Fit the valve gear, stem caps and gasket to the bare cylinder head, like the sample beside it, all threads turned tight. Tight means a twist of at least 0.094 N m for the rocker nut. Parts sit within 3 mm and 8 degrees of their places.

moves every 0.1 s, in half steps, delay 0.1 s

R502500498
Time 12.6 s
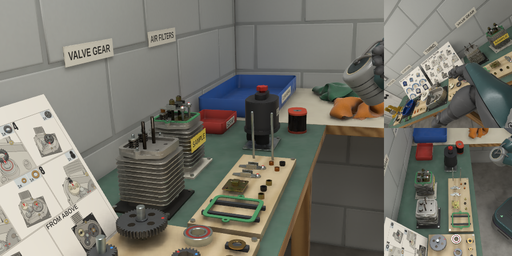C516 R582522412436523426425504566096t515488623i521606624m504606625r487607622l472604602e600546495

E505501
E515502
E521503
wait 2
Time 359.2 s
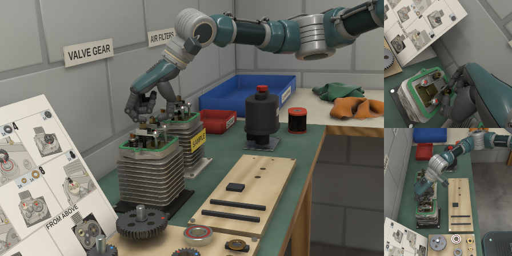C516 R476562479500600501401500486010t517529606i518565608m506544574r490541566l478539560e573524518

R500498497500498500500
hold
hold
R503500498t500501500i500498500
Rt500505500i500495500
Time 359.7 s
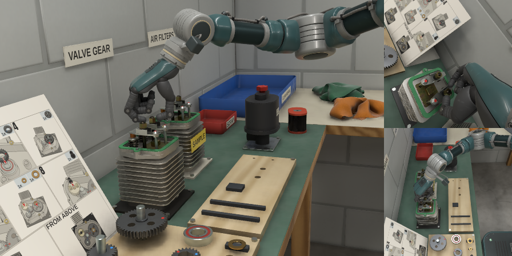C516 R476562479500600501402500481010t517529606i518565608m506544574r490541566l478539560e573524518

hold
Ri501495500
Rt500501500i501495500
Rt500497500i501495500
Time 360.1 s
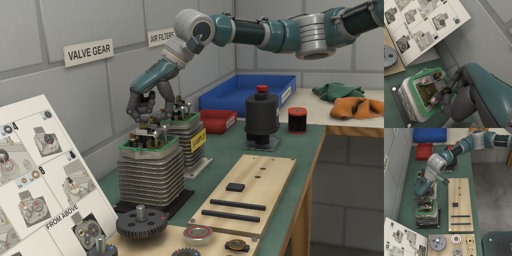C516 R476562479500600501402500481004t517533606i518560608m506544574r490541566l478539560e574524518

Rt501503498i501495497m500500499r500500499l501500499
Rt501511494i502490493m500500497r500500497l501500497
Rt502517491i503485489
R502498496m500500497r500500497l501500497
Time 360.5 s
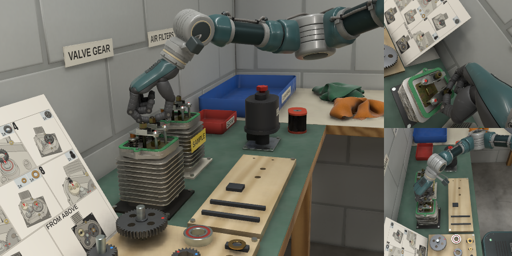C516 R476562479500600501402500481002t518533606i519557608m507544573r490541565l479539559e574524518

Rt502517490i503482488m500500497r500500497l501501497
Rm500500497
Rm500500497r500500497l500500498
Rt502517490m500500497r499500497l500500498
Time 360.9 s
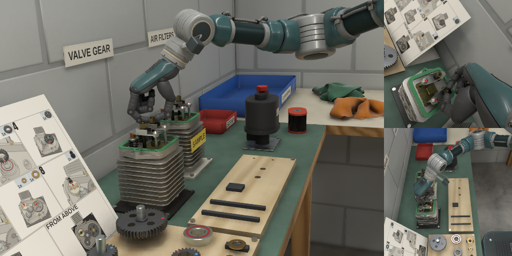C516 R476562479500600501402500481002t518534606i519558608m507544569r491541561l480540555e574524518

R502498496500510500500
R502498496500520500500m500500497r500501497l500501498e497496500
R502500496500528500500
R502500496502530499500m500500497r500501498
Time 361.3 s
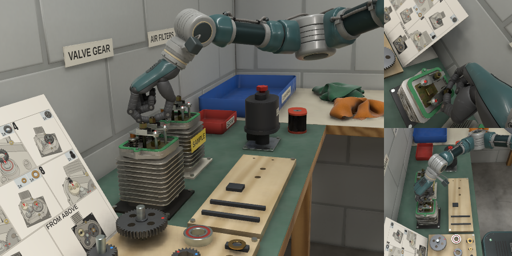C516 R476562479500600501401500488002t517534606i519558608m507544566r490541558l479540553e574524518

R503500498502530499500m500501498r499501499l500501499
R503500498500528500500
R502500496500530500500
R502500496500530500500
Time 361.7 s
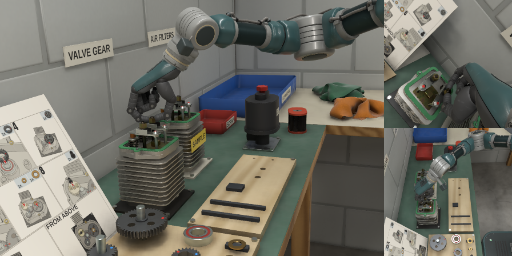C516 R476562479499600501400499509002t517534606i519558608m507545563r490542557l478541551e572525517

R502500496502530499500
R502500496502528499500
R502500496502528499500
R502500496500530500500
